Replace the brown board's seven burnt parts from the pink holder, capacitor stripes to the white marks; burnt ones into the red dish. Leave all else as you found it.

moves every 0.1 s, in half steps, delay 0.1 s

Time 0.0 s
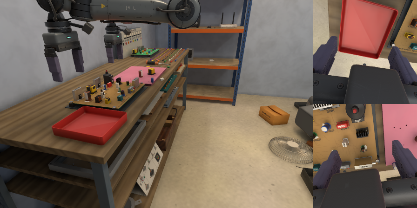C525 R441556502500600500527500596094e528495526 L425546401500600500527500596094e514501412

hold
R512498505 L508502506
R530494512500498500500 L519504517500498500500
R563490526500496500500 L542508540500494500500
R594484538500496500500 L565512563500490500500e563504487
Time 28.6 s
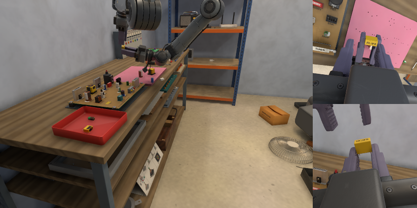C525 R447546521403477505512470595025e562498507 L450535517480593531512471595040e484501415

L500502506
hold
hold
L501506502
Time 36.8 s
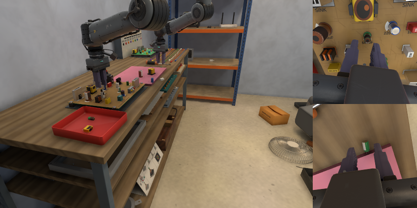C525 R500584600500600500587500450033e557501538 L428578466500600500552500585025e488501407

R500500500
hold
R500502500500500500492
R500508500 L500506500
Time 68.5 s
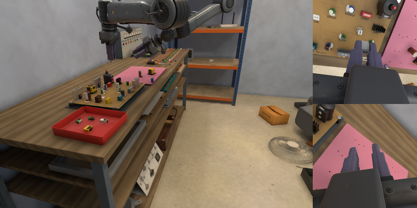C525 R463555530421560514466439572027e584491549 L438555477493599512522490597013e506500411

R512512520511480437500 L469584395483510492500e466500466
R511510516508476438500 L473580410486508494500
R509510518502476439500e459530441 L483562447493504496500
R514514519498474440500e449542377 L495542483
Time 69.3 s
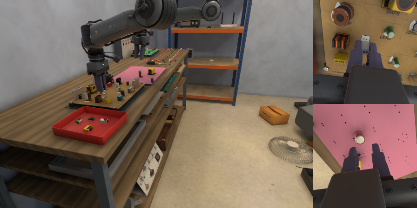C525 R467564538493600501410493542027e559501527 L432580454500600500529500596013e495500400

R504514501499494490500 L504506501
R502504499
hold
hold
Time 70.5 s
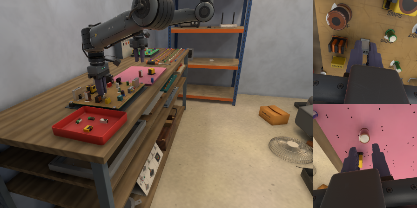C525 R468566538500600501408500539027e557501527 L432583454501600500529500596013e493500400

hold
L500502500
L500504500
L500506500
L500506500500500500513
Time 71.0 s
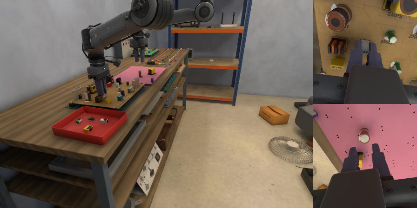C525 R468566538500600501408500539027e557501527 L432584454501600500528500596013e493500399

hold
hold
hold
hold
hold
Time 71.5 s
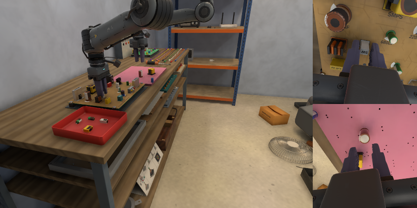C525 R468566538500600501408500539027e556501527 L432584454501600500528500596026e492500399

R500502500500500500510 L500496500
R500508500 L500482500
R499516502 L495466497500500500511
R501532502 L466456482
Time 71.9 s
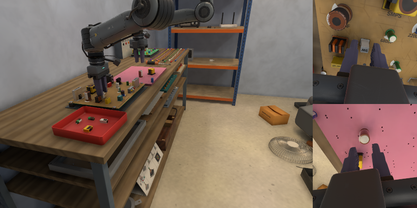C525 R468568538500600501408500539027e556501528 L432580454501600500528500596037e495500401

R500544500500502500500 L438454470
R498538501 L433470469
R498522501 L449492475500500500500
R502510499 L473500487
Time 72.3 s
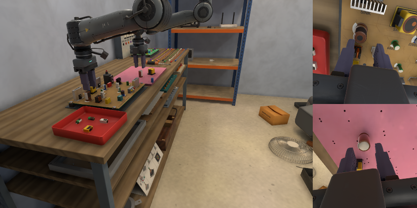C525 R468576539500600501408500540037e555501531 L419574447501600500529500596037e492501408

hold
L500500500
R500500500
hold
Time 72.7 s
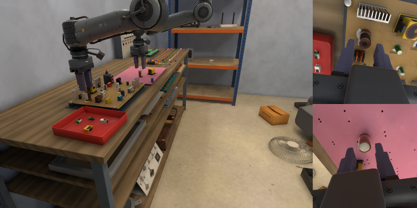C525 R468576538500600501408500540037e555501531 L418574447500600500528500596037e491501408

R499506498 L500504500
R499514498498500501500 L501510502
R500528500 L500518500
R500540500 L499524498
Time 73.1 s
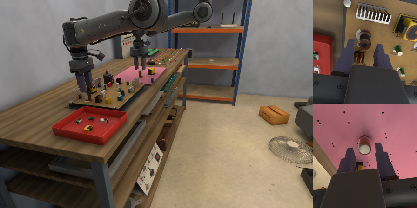C525 R468580538500600500408500540037e554501531 L418576447500600500528500596037e490501406

R500544500 L500528500
R500540500 L500528500
R500530500 L500520500
R500518500 L500510500
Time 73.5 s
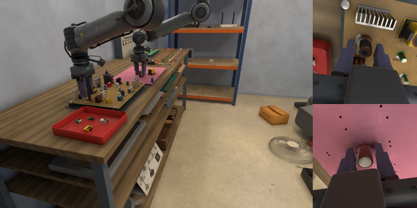C525 R468589538500600500408500540037e552501534 L418582447500600500528500596037e487500403

R500508500
hold
R500500500
R500500500500500500463 L501500502500500500463
hold
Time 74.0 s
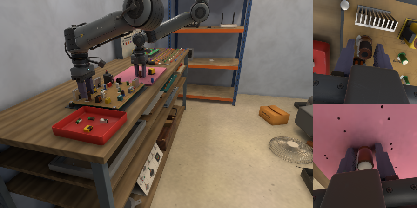C525 R468590538500600500408500540037e552501534 L418582447500600500528500596037e487500403

hold
hold
hold
hold
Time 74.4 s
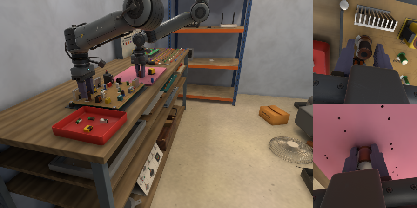C525 R468590538500600500408500540023e552501534 L418582447500600500528500596030e487500403

hold
hold
R500500500501500502500 L500500500
R502502499503500512500 L500498500
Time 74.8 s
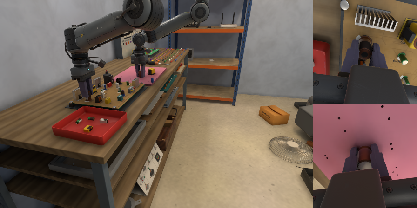C525 R468590538500600500408500540023e552501535 L418582447500600500528500596024e487500403

R504504499506500521500 L500494500
R506504498509500525500 L500486500
R508504498509500525500 L498476501
R502506499506500521500 L498472501
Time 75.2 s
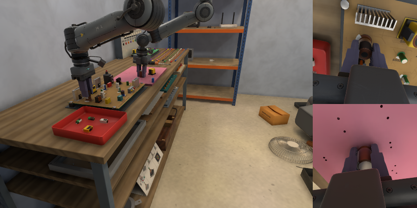C525 R469589538489599504409488539024e559500538 L418580447500600500529500596024e488500404

R500506500504500515500 L498472501
R500506500502500516500 L503484497500500500500
L503492497
R501508502504500513500
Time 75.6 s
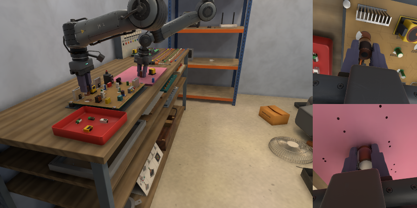C525 R469589538485599504409484539025e561500539 L418576447500600500529500596024e490501406

hold
R501508502503500512500
R501508502504500513500
hold
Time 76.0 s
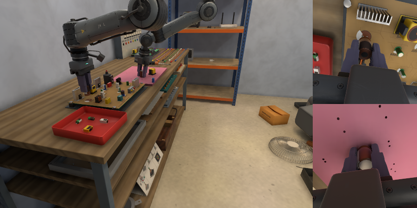C525 R470589538482598504410482539025e563500540 L418576447500600500529500596024e490501406

R501508502505500511500
R501508502505500511500
R501508502505498511500
R499508502506498513500
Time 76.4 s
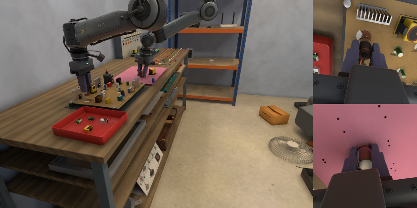C525 R470589538480598505410480539025e563499541 L418576447500600500529500596024e490501406

hold
R499508502503500512500
R499508502504500513500
hold
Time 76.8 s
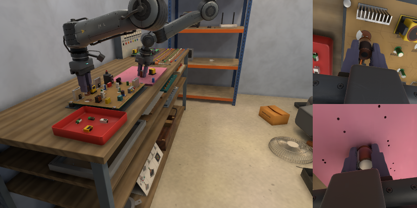C525 R470589538478597506411477539025e564499542 L418576447500600500529500596024e490501406

R501508502505500511500
R499508502506500513500
hold
R499508502503500512500
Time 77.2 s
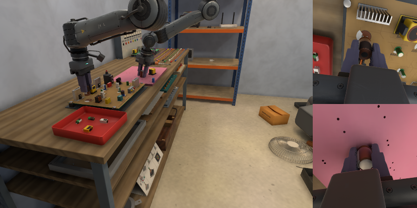C525 R470589538476597507411475539026e565499542 L418576447500600500529500596024e490501406

R499508502503500512500
R499508502505498511500
R499508502505498511500
R499508502505500511500
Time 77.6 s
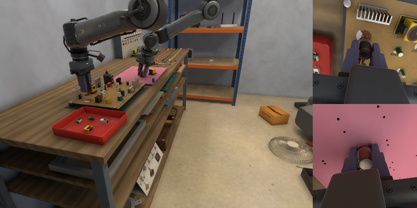C525 R470589538473596507412473539026e566498543 L418576447500600500529500596024e490501406

R499508502505500511500
R499508502505500511500
R499508502505500511500
R499508502505498511500
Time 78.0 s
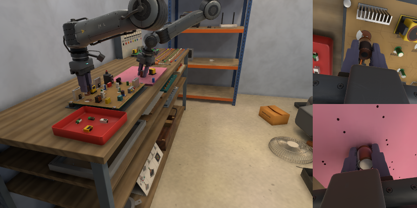C525 R470588538471595508413471539026e567498544 L418576447500600500529500596024e490501406

R499508502505498511500
R499508502505500511500
R501508502505500511500
hold
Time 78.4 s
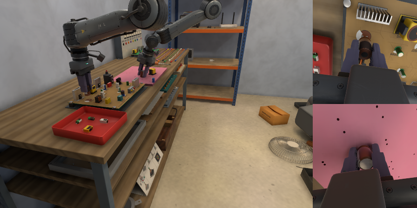C525 R470588538468594508413468538026e568498544 L418576447500600500529500596024e490501406

R501510502505500509500e508498498
R499510502505500509500
hold
hold
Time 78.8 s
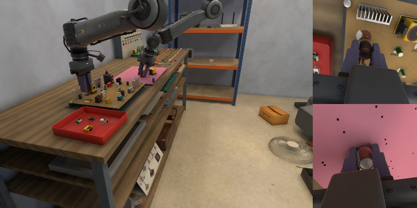C525 R470588538467594509414466538027e569498544 L418576447500600500529500596024e490501406

R499510502
hold
hold
hold
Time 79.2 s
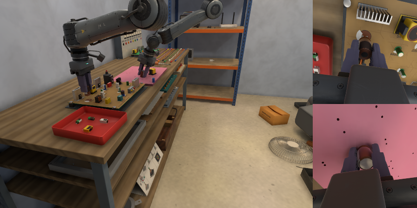C525 R470588537466594509414466538026e569497544 L418576447500600500529500596024e490501406

hold
hold
hold
hold
R499508502506500513500
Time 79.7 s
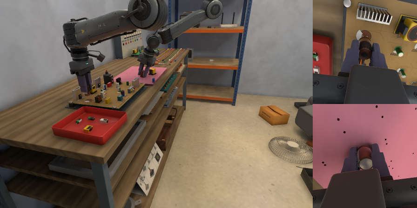C525 R470588537467594509414466538026e569498544 L418576447500600500529500596024e490501406

R499506502507500517500
R501508502507498517500
hold
R501508502503500512500
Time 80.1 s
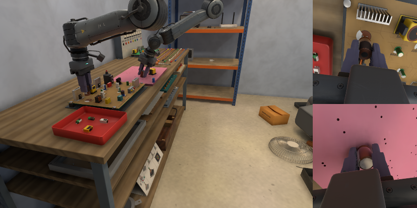C525 R470588537462592510416461537027e571497545 L418576447500600500529500596024e490501406

R501510502505500511500
hold
R501510502505500509500
R501510502503500510500
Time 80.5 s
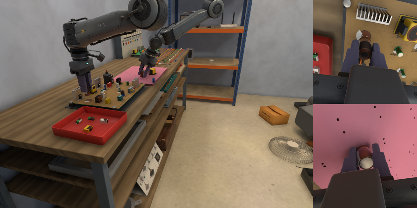C525 R470588537460591511417458537027e572497545 L418576447500600500529500596024e490501406

R501510502505500509500
hold
R501510502504500507500
R501510502505500509500
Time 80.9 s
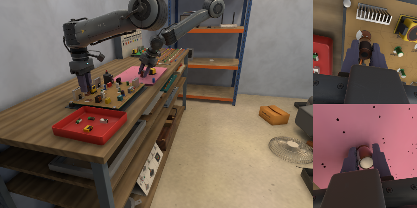C525 R470587537457590512418456537028e573496545 L418576447500600500529500596024e490501406

hold
R501510502504500507500
R501510502504500507500
R501510502504498507500
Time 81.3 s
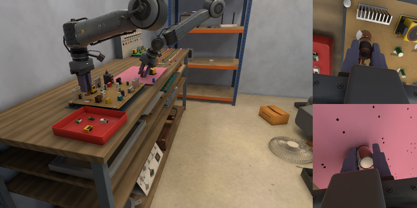C525 R470587537455589512419454537028e573496545 L418576447500600500529500596024e490501406

R501510502504498507500
R501510502505500509500
hold
R501510502502500508500
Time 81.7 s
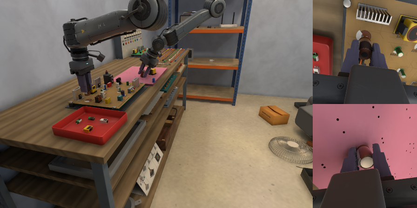C525 R470587537453588513420452536028e574496546 L418576447500600500529500596024e490501406

R501510502502500508500
R501510502504500507500
R501510502504500507500
R501510502504500507500
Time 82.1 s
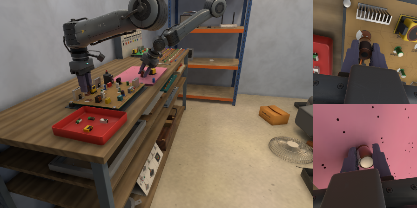C525 R470587537451586513421450536028e575496546 L418576447500600500529500596024e490501406

R501510504502500508500
R501510504502500508500
hold
R501510504504502505500
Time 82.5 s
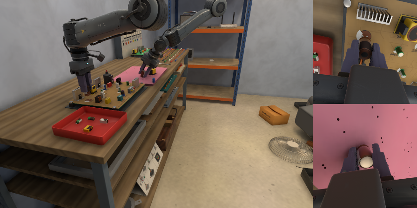C525 R471587537449585514422448535027e575495546 L418576447500600500529500596024e490501406

R499510504502502508500
R499510504502500508500
R499510504502500508500
R499510504
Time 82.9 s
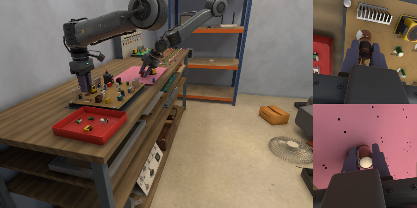C525 R471587537448584514423447535025e576495546 L418576447500600500529500596024e490501406

R497510505504502507500
hold
hold
hold
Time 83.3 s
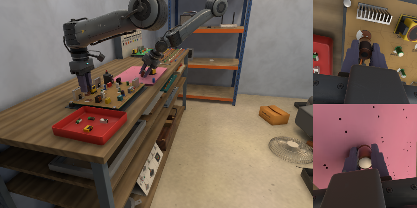C525 R471587537447584515423446534024e576495545 L418576447500600500529500596024e490501406

hold
hold
R499508504502502516500
R501506504506502528500
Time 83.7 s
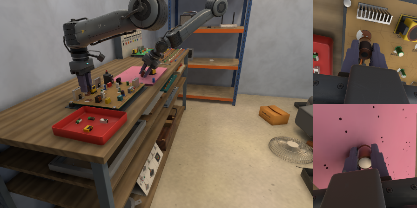C525 R471587537446583515424444534023e576495545 L418576447500600500529500596024e490501406

R501506504506502529500
R503506503506500528500
R503508503504502522500
R501508504
